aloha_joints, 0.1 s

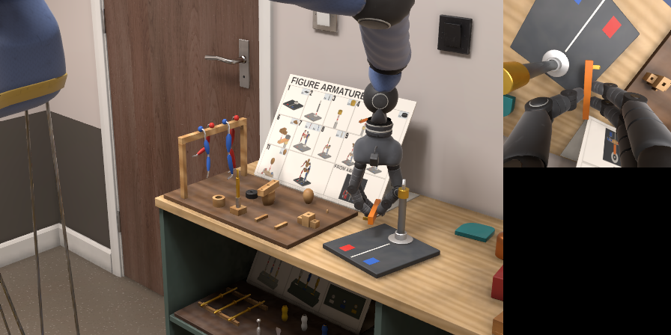R joints 70 49 -99 76 -64 -7 8, 785 -472 71, 0 0 -100, -32 95 1, 7, tips 0 -15 176, 15 14 178, -15 14 178. Torso joints 921. Base. Camera -769 -1289 825, 75 56 -35, 60 -80 -1
[1.223, 0.858, -1.725, 1.330, -1.111, -0.123, 0.131, 0.04, 0.000, -0.015, 0.176, 0.015, 0.014, 0.178, -0.015, 0.014, 0.178, 0.921, 0.000, 0.000, 0.000]

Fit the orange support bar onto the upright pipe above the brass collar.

[1.231, 0.864, -1.721, 1.346, -1.124, -0.125, 0.140, 0.00, 0.000, -0.003, 0.171, 0.015, 0.005, 0.174, -0.015, 0.005, 0.174, 0.921, 0.000, 0.000, 0.000]
